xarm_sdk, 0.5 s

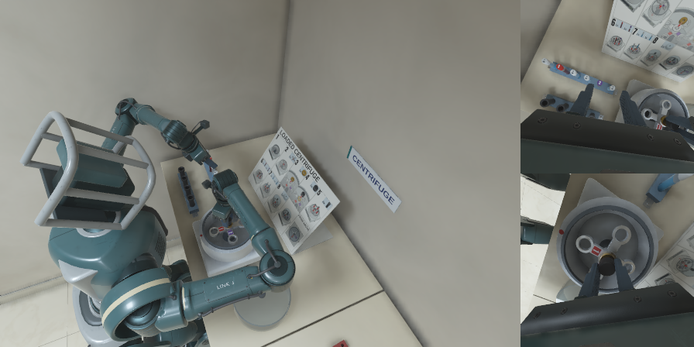R 364 -13 167, -1 1 -100, 83 57 0, 27. L 409 201 251, 49 0 -87, 0 -100 1, 48. Base. Camera 130 -538 1050, 38 55 -75, 84 -53 3
right.set_servo_cartesian([364.2, -12.7, 167.3, -179.9, -0.6, 124.4])
right.set_gripper_position(206)
left.set_servo_cartesian([408.9, 200.7, 250.8, 179.6, -29.4, 0.3])
left.set_gripper_position(372)
base.move(0.0, 0.0, 0.0)

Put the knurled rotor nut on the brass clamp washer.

right.set_servo_cartesian([364.1, -12.0, 163.6, -180.0, -0.6, 124.4])
right.set_gripper_position(2)
left.set_servo_cartesian([408.9, 200.8, 250.8, 179.6, -29.4, 0.3])
